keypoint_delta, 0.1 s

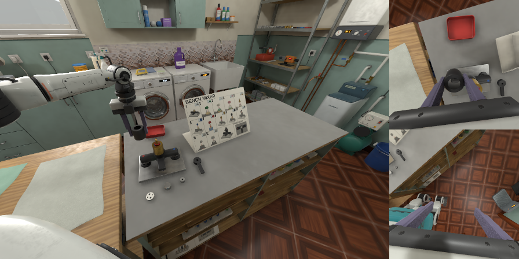R 391 127 -9, 0 100 0, 92 0 -38, 128. L -265 387 479, 0 100 -1, 95 0 31, 56. Base. Head 22 38. Camera 558, 0 61 79, 100 0 0

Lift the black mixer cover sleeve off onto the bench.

R500500500 L468538514492500499508500504 B500500500 E499500
